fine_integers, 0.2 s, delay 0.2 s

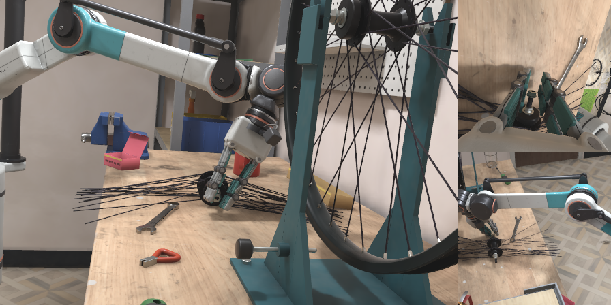R 799 118 42, -19 -41 -89, -70 -59 42, 23. Camera 1303 -672 275, -52 84 -15, 84 54 10
79939,11843,4214,24471,-10760,-78,2321

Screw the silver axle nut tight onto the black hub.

79559,11565,4322,27918,-13057,2942,2321
